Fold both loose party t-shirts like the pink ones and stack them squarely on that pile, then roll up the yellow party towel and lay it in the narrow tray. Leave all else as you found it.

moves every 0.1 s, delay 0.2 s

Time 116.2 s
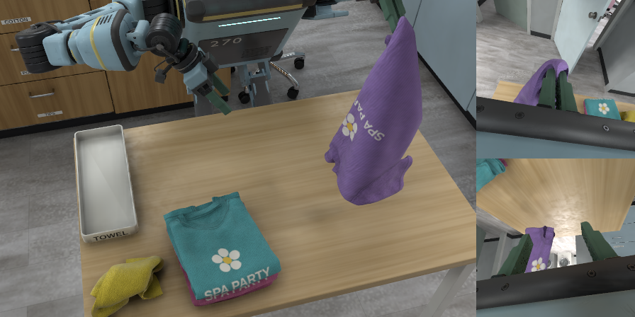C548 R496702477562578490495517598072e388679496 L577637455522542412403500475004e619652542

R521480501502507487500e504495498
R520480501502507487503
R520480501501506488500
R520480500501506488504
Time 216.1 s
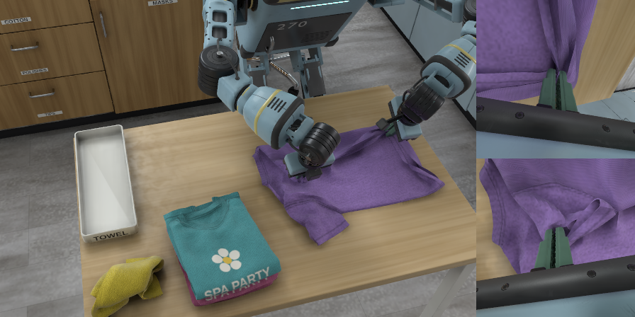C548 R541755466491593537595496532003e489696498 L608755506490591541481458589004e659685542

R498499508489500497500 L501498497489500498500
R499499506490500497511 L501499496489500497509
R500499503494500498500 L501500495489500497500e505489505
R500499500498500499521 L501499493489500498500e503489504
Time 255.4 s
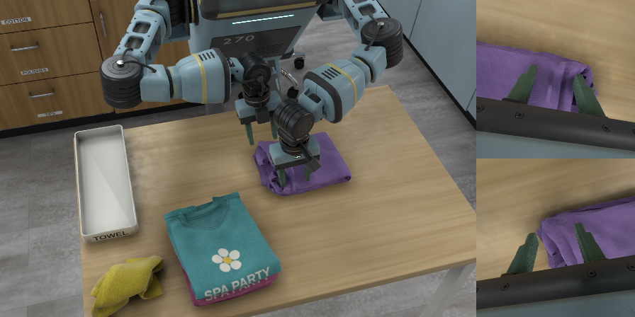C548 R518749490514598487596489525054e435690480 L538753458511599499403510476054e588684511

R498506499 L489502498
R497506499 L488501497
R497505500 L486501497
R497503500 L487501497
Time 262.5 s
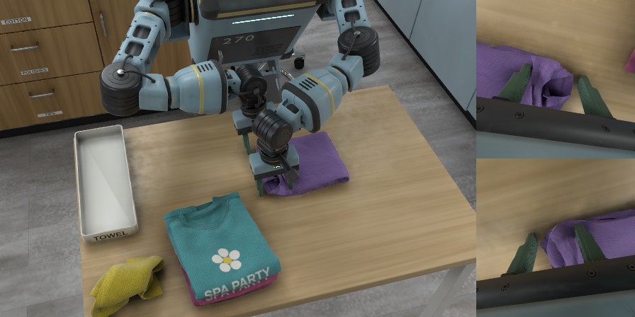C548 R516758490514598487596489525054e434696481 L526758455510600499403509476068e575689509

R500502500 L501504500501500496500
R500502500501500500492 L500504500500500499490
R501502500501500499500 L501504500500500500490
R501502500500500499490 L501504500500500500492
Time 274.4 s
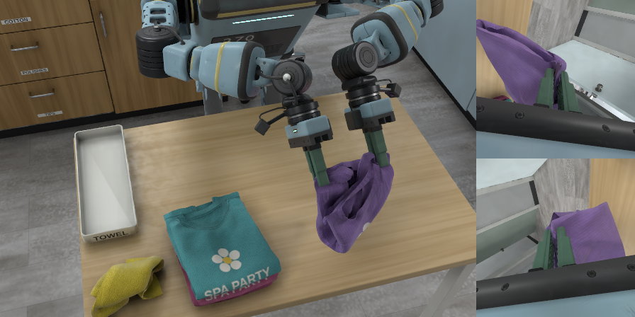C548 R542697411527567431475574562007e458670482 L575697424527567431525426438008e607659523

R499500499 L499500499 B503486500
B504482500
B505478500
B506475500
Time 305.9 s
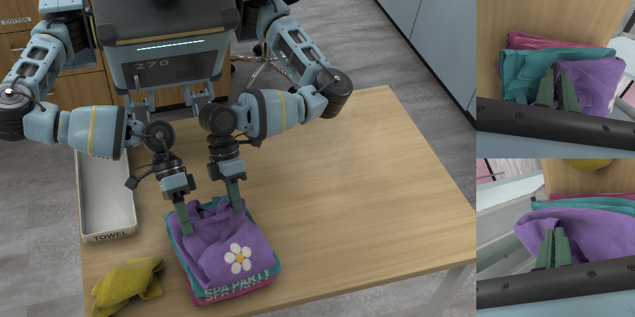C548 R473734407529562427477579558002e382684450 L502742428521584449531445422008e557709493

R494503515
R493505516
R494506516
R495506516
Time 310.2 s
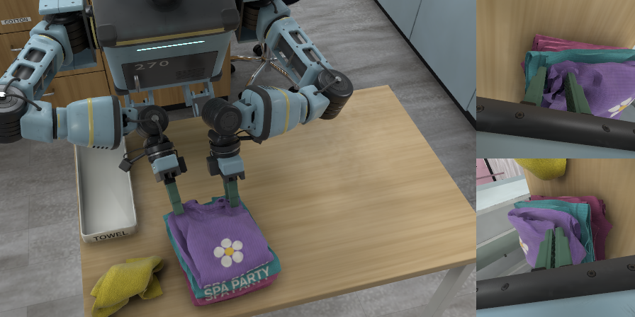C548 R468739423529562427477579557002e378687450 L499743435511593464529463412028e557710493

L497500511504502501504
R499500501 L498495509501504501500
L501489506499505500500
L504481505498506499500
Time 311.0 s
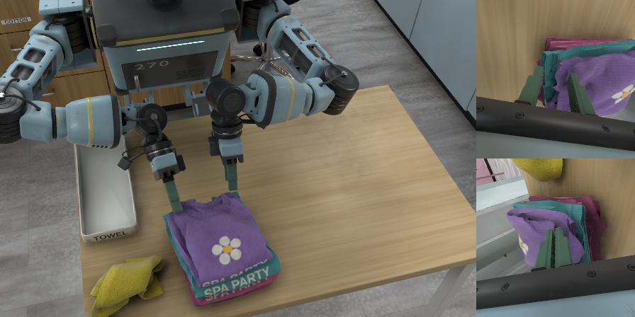C548 R467739424529562427477579557002e377687450 L499733443506593465516464408036e561705495

L501496501
R500500500
hold
hold
hold
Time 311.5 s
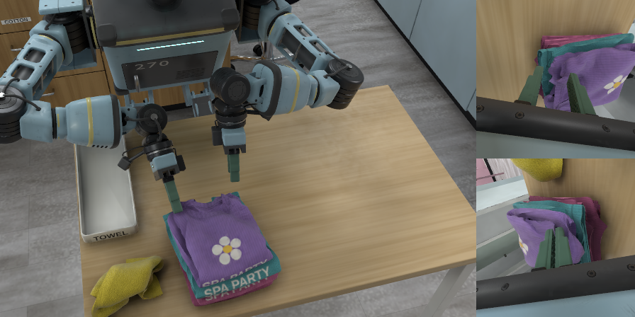C548 R467740424529562427477579557002e377687450 L500730443505593463513463408036e563703496

hold
L499500499
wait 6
R500500500500500500510
R500499499
R501498499
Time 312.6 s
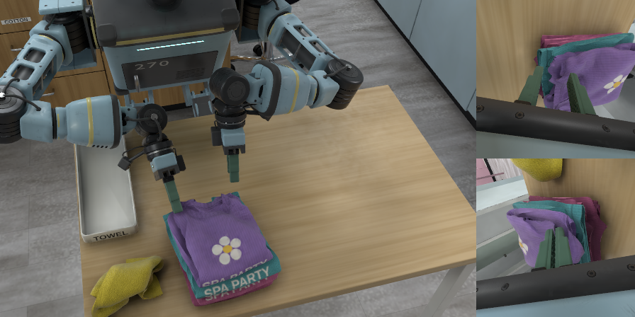C548 R467740424529562427477579557002e377687450 L499730443505593463513463408036e562703496

R501497499500500500506
R500497499
R499497500
R499496504
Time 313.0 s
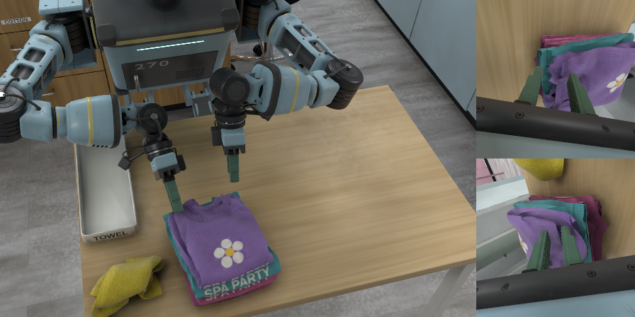C548 R467739424529562427477579557018e377687450 L499730443505593463513463408036e562703496

R498494508
R496491512
R495488515
R494487513
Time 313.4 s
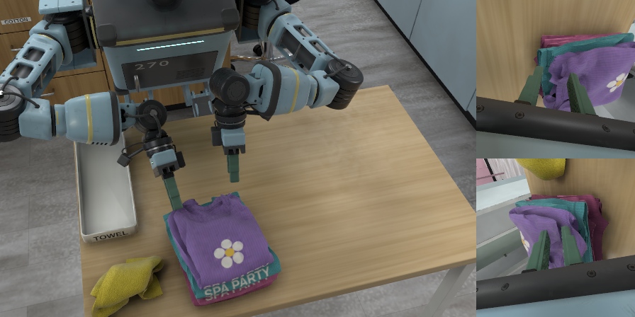C548 R467737425529562427477579557018e377686450 L499730443505593463513463408036e562703496

R494488510501500500506
R493489505505502502500e496487502
R491489502509504504504e497484502
R490488501511505504500e495485503 Le500499500
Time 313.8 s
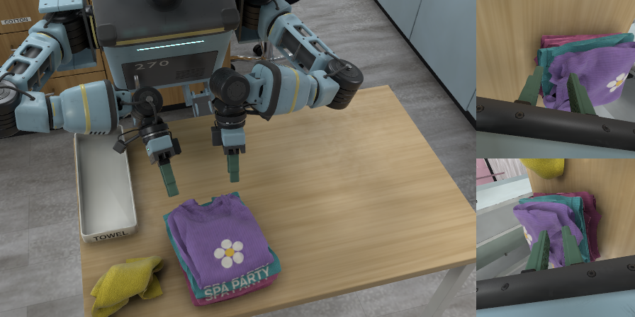C548 R464731431529563428477578558024e375681451 L499730443505593463513463408036e562703496

R489489501512505504504
R489489501513504504500
R489488501512504504504
R489490501512505504500
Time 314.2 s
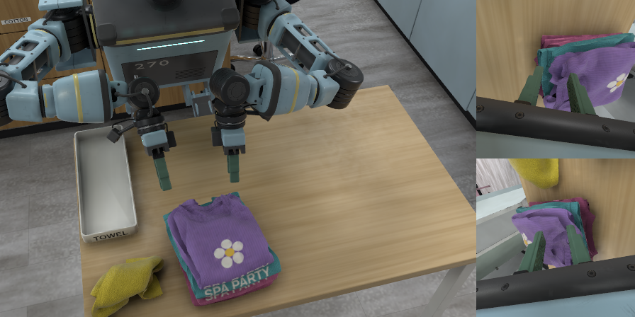C548 R460727432521574436477567570032e373677452 L499730443505593463513463408036e562703496

R490491500511505504500
R494494500507503502500
hold
hold
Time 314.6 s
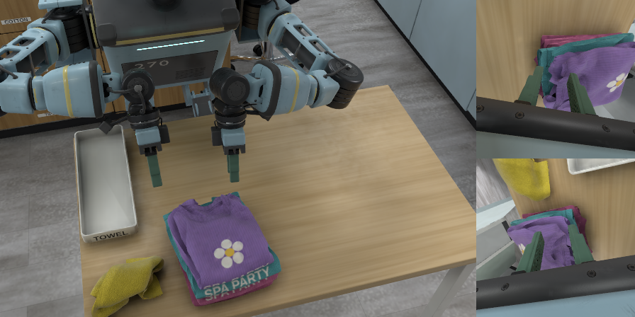C548 R455722432513585450479552583036e371673453 L499730443505593463513463408036e562703496

hold
R507499493500505495504 L504499502501506498500
R514497487500510489508 L507498503502511497500
R518496483500512486500 L509497503503512497500
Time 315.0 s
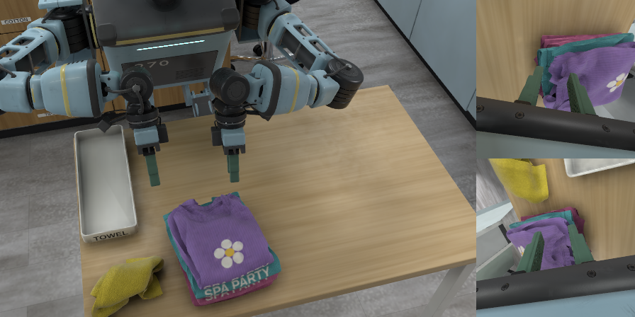C548 R455721432512586451481550584037e371673454 L499730443505593463512463408036e562703496

R519496481500512486503e508506497 L510497503503511497503
R520497479499512486500e509505497 L511496504503511497500
R521497479499512486505e510505497 L512496504503512497500
R522497479500512486500 L513496505503512497500
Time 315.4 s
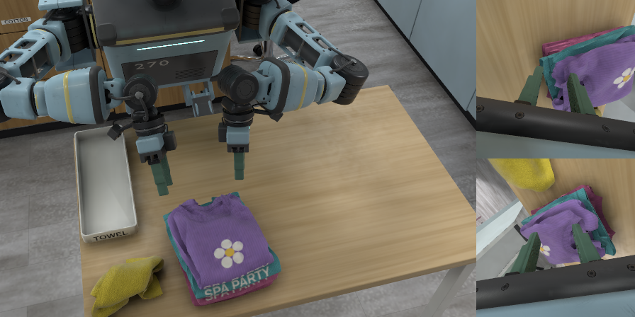C548 R464720423521582447510552585047e375676452 L504728445503594467492467406036e566701498

R522496478500512486504 L513495505503512497504
R522497478499512486500 L514495505503512497500
R521498479499512486503 L514496505503512497500
R520498480499512485500 L515496505503511497500e511489510
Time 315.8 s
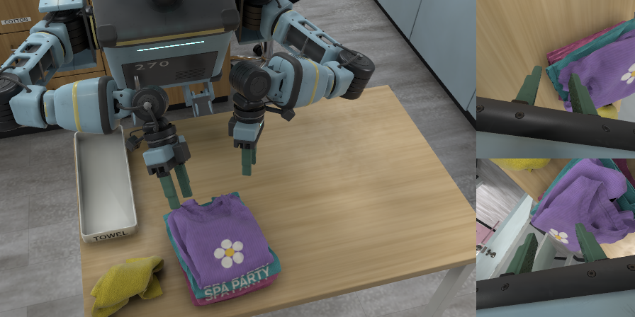C548 R472719414527578443533548581056e380679451 L509726447502596470475472407040e570700501

R519498482500512486504 L514495505503511497500e512483511
R518499483500511487500 L514495505503512497500e510487510
R517501483499511488503 L515496505503512497503e510494510
R517504483499510489500 L515496505503512498500
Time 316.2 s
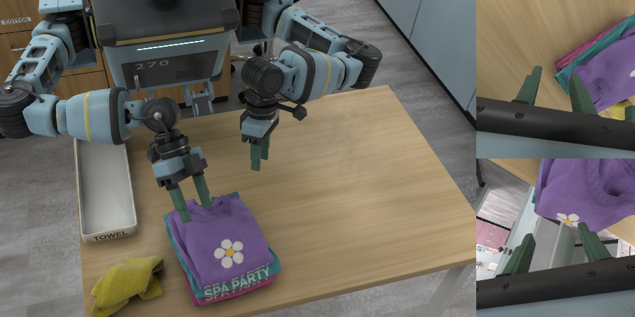C548 R481718406532571437556539573063e386683450 L515724449501597474458477412040e574695505

R518505484500510489503 L514495505503512497500
R518506484500510488500 L514495505502512497500
R517507485499510488504 L514495505503511497500
R516509485499510489500 L513496504503511497500
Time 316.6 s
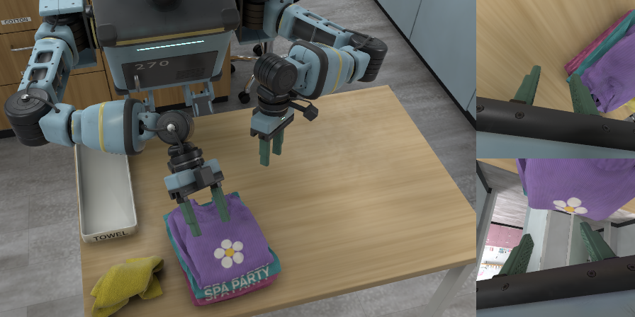C548 R489720399533565432573528563069e393688449 L522722451501598479441483421043e578693509

R515509486500509489503 L512496504503512497500e505491507
R514509487500510489500 L512496504503512497500
R513508488499510488504 L511496504503512497503
R511510490499510488500 L510498504503511497500e504493505
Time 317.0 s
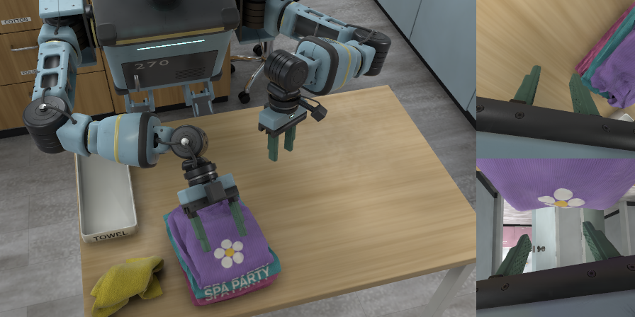C548 R496724391533558426586513549076e403695450 L528720454502599483426490433043e581690513

R509508491500509489500e512510502 L509498503502511497500e503487507
R506504495500505494500 L505498502501507498500e502490504
R502499498499502498500
hold
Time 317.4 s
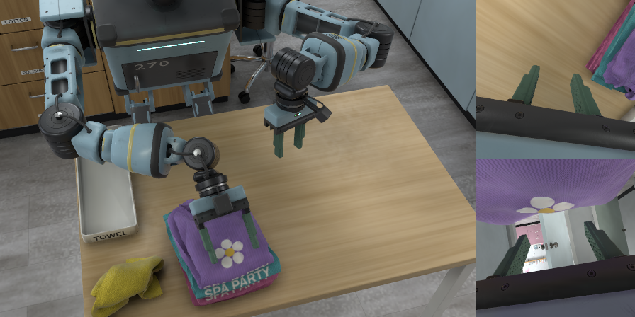C548 R500727388532553422593500538080e407700451 L532719455503599486417495444046e582687514

hold
R500509500
R500518500
R500524500
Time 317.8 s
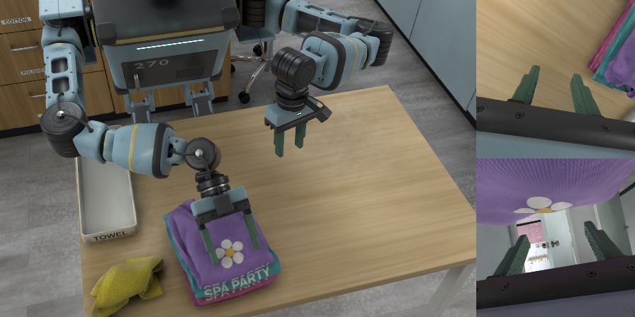C548 R500727388532553421593500537080e408700451 L532719455503599486417495445046e582686515

R500524500
R500523501
R500520500
R500516500
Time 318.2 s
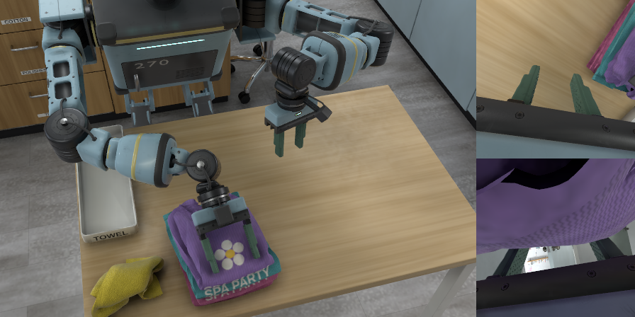C548 R500738388532553421593500537080e409705452 L532719455503599486417495445046e582686515

R500511500
R499507500
hold
hold
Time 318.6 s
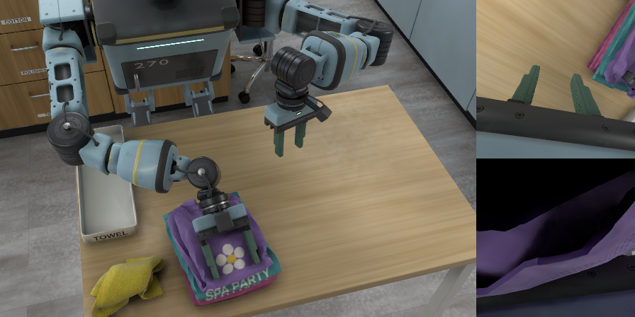C548 R500743388532552421593500537080e409709453 L531719455503599486417495445046e582686515

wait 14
R500503500
R500497500
R499489500
R499482501
R500477501
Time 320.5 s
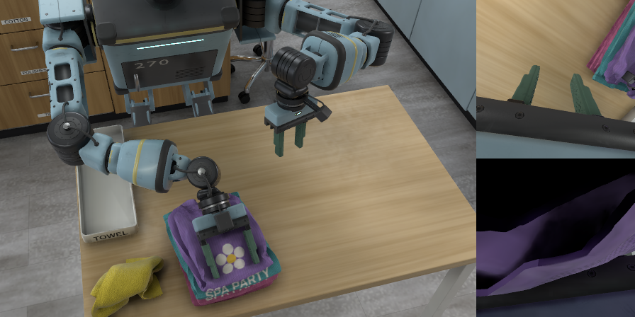C548 R500742388532552421593500537080e409709453 L531719455503599486417495445046e582686515

R500475501
R500476501
R499478501
R500482501
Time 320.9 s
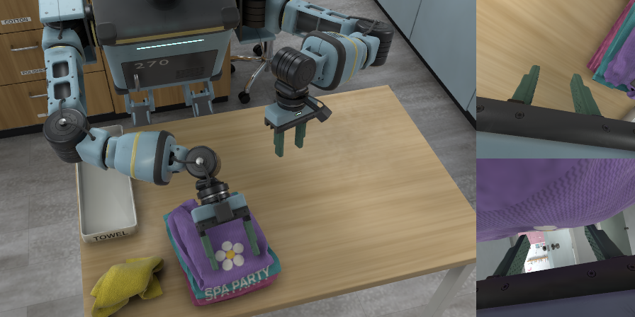C548 R500733389532553421593500537080e408705452 L532719455503599486417495445046e582686515

R500490501
hold
hold
hold
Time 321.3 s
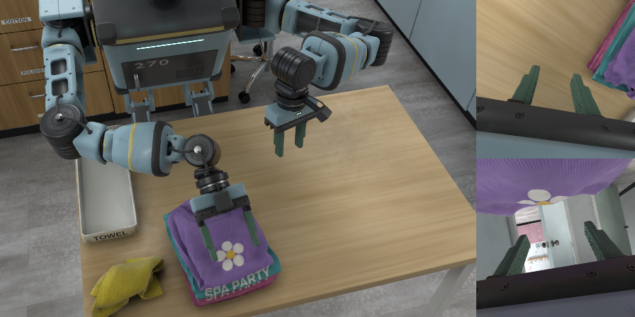C548 R500725389531553421593500537080e408701451 L532719455503599486417495445046e582686515

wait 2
R499501502500500500481
R498503504500500500462
R497505505
R496507506500500500460
R497508505500500500473
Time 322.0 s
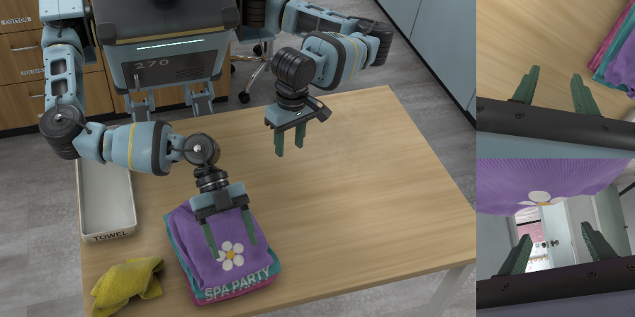C548 R499726390532553421593500537058e407702451 L532719455503599486417495445046e582686515

R498510503
R500513502
R500515502
R500519501
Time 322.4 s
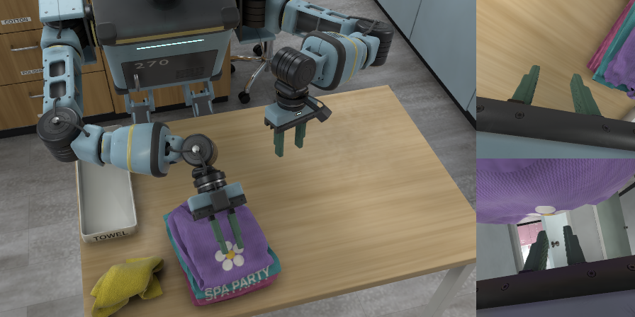C548 R498729392532553421593500537024e405704451 L531719455503599486417495445046e582686515

R500522501
R500522501
R500521501
R500517500
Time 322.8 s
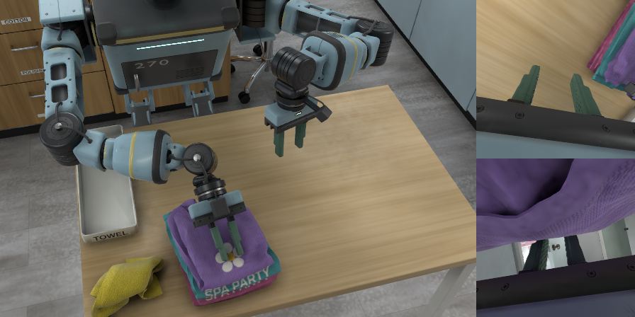C548 R498737392531553421593500537024e405709452 L532719455503599486417495445046e582686515

R500513500
Re500502498
hold
R500509500502500501500
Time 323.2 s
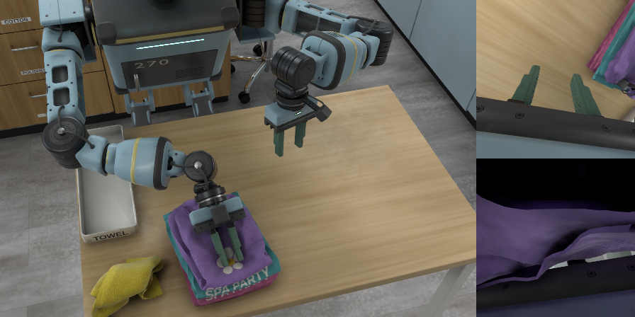C548 R498743393532551420593500537024e405712453 L531719455503599486417495445046e582687515

hold
hold
hold
hold
hold
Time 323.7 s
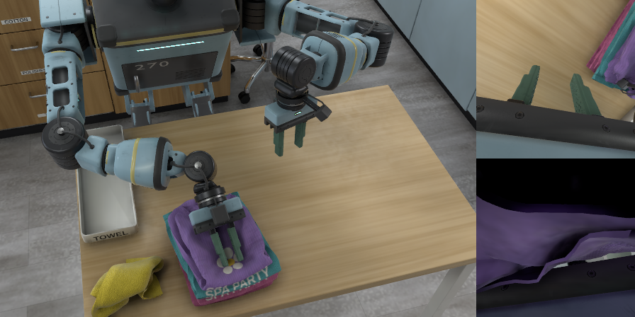C548 R498743393532551420593500537024e405712452 L531719455503599486417495445046e582687515

hold
R499501500
R499492500
R499484500
R499477501
R499474501e499484497
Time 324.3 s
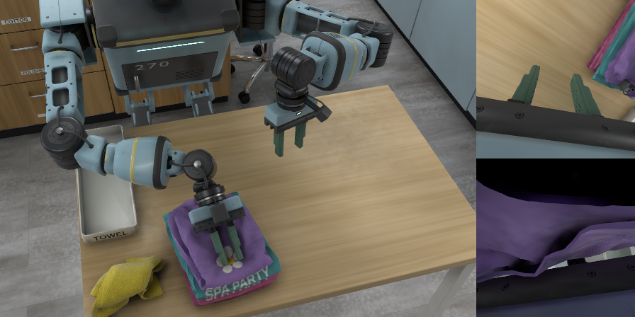C548 R498740393532552421593500537024e405710452 L532719455503599486417495445046e582687515

R499474501e499483497
R499477501
R499481501
R499489500
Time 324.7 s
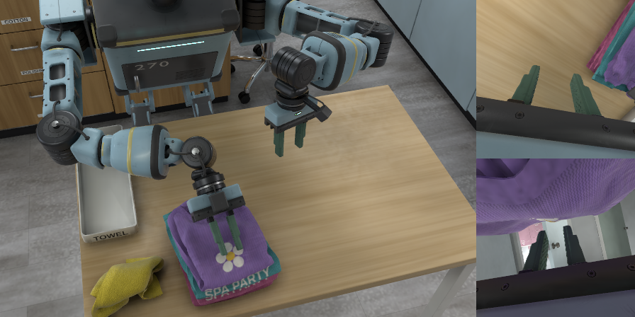C548 R498729393532553421593500537024e404704451 L531719455503599486417495445046e582687515

R500495500
hold
hold
hold
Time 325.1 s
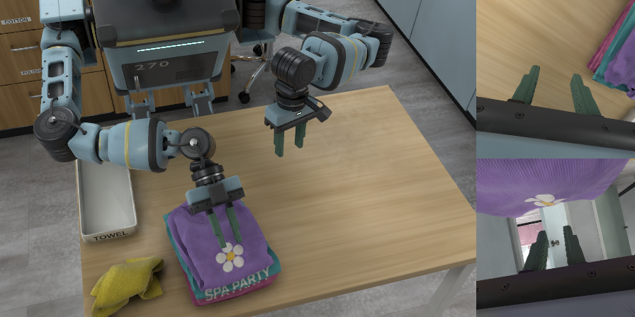C548 R497725393532553421593500537024e404703451 L531719455503599486417495445046e582687515

R498500500500500501503
R488498499504500502500
R477496497508500504506
R469494497510500505500
R466494497510500505503e476488497
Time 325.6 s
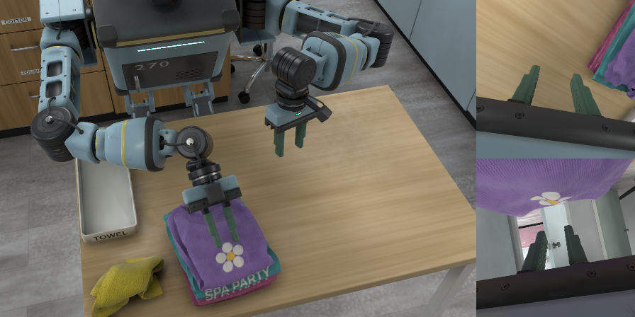C548 R494725393530557423593500537030e403702450 L532719455503599486417495445046e582687515

R464495497510500505500e474488498
R462496497510500505503e475490499
R463497498510500506500
R464499498510500506503
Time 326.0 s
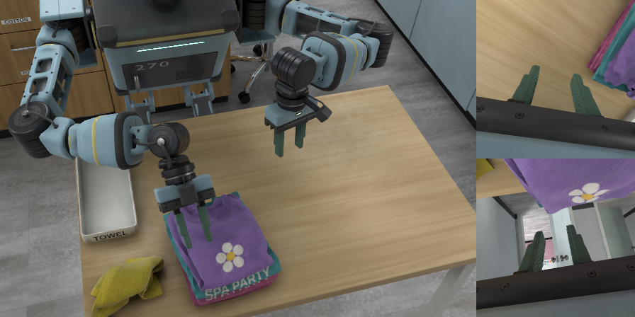C548 R479722392526570433593502538036e393698449 L532719455503599486417495445046e582687515

R465501498510500505500
R465503498510500505500
R466504499509500505500
R466505499509500505505
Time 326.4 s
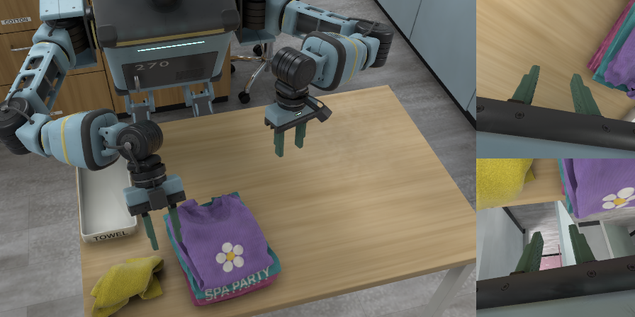C548 R463722391520581445592503538039e383695449 L532719455503599486417495445046e582687515

R467507499510500506500e486495502
R469507499510500506500
R472506500510500505500
R477507501509500505500
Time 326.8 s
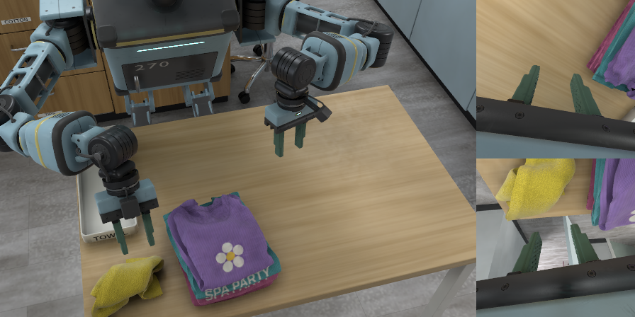C548 R449724391513589457592505539044e376694450 L531719455503599486417495445046e582687515

R487505501506500503500
R496502500502501501503
hold
R500500500
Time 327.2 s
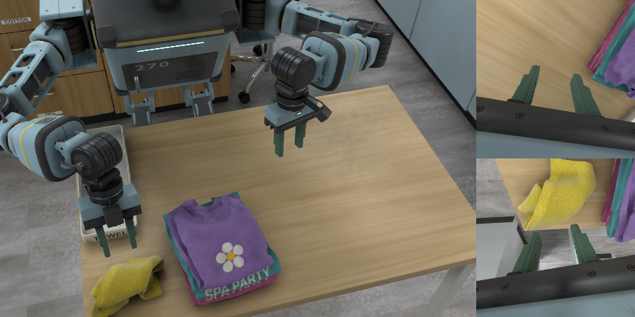C548 R440727391509594467592505539044e373693451 L532719455503599486417495445046e582687515

hold
hold
hold
hold
